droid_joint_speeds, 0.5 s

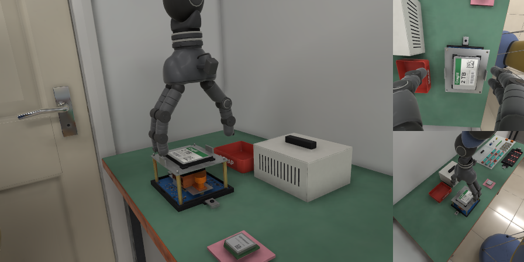R joints 134 13 -113 121 -58 30 11, 566 71 120, 1 0 -100, -99 -11 -1, 143, tips 0 -83 176, 15 82 178, -15 82 178. Torso joints 513. Camera 363 -451 277, 35 90 -25, 92 -38 -8

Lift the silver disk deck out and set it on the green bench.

[-0.06, -0.04, 0.03, 0.08, 0.02, -0.10, 0.10, 0.06, 0.000, 0.000, 0.000, 0.000, 0.000, 0.000, 0.000, 0.000, 0.000, 0.001]
